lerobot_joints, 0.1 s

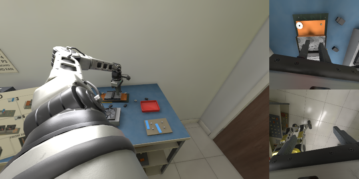R joints 51 87 -21 128 -72 115 -137, 280 -356 1143, 0 0 -100, 0 -100 0, 110. L joints 22 97 -51 77 -76 64 -68, 292 629 919, 0 0 -100, -74 -68 0, 28. Torso joints 470. Base. Head 57 36. Camera 87 74 1360, 44 68 -58, 84 -54 0
{"right_j1.pos": 51.2, "right_j2.pos": 87.5, "right_j3.pos": -21.0, "right_j4.pos": 127.5, "right_j5.pos": -71.7, "right_j6.pos": 114.6, "right_j7.pos": -136.9, "right_grip.pos": 100, "left_j1.pos": 22.2, "left_j2.pos": 97.0, "left_j3.pos": -50.6, "left_j4.pos": 76.9, "left_j5.pos": -75.7, "left_j6.pos": 64.3, "left_j7.pos": -68.1, "left_grip.pos": 26, "t1.pos": 470.3, "forward.pos": 0.0, "left.pos": 0.0, "turn_left.pos": 0.0, "pan.pos": 57.3, "tilt.pos": 35.5}

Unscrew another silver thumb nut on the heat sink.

{"right_j1.pos": 51.3, "right_j2.pos": 87.4, "right_j3.pos": -21.0, "right_j4.pos": 127.5, "right_j5.pos": -71.7, "right_j6.pos": 114.7, "right_j7.pos": -136.8, "right_grip.pos": 100, "left_j1.pos": 22.0, "left_j2.pos": 100.1, "left_j3.pos": -57.3, "left_j4.pos": 69.1, "left_j5.pos": -66.0, "left_j6.pos": 62.1, "left_j7.pos": -100.2, "left_grip.pos": 26, "t1.pos": 470.2, "forward.pos": -0.1, "left.pos": 0.0, "turn_left.pos": 0.0, "pan.pos": 57.1, "tilt.pos": 35.5}
